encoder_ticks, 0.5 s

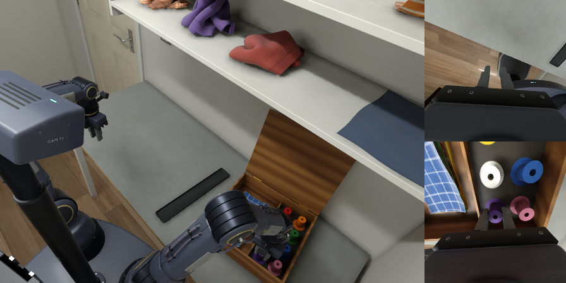R joints 11 18 -27 108 -12 44 -22, 351 -440 872, 0 0 -100, -13 -99 0, 29. L joints -10 0 -15 104 -21 76 0, 361 317 1042, 0 0 -100, 0 -100 0, 23. Torso joints 473. Base. Camera -142 -393 1835, 65 28 -70, 48 -87 10
2178,2251,1736,3278,1917,2553,1801,29,1933,2043,1878,3227,1812,2912,2048,23,473,0,0,2048

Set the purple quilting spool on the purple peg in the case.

2181,2254,1737,3279,1918,2548,1800,24,1933,2043,1878,3227,1812,2912,2048,23,472,0,0,2048
